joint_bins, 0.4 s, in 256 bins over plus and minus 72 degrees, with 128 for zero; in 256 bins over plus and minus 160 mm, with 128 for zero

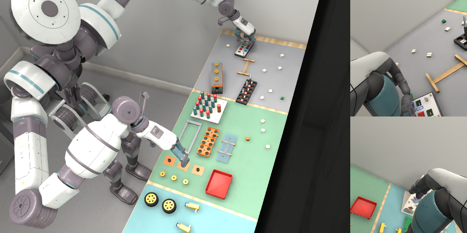R joints 101 48 -66 126 -120 97 -110, 628 -121 409, 0 0 -100, 100 0 0, 119, tips 21 -14 152, 30 130 154, 6 130 155. L joints 60 98 -80 87 114 -17 -18, 483 805 74, 0 0 -100, -99 -13 0, 0, tips 24 -47 133, 27 -69 135, 9 -56 78. Torso joints 514. Base. Camera 1128 -562 1558, -40 42 -82, 83 54 -14

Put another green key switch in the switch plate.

128 128 128 128 128 128 128 255 128 128 128 128 128 128 128 128 128 133 127 117 124 147 132 108 0 128 128 128 128 128 128 128 128 128 128 128 128 128
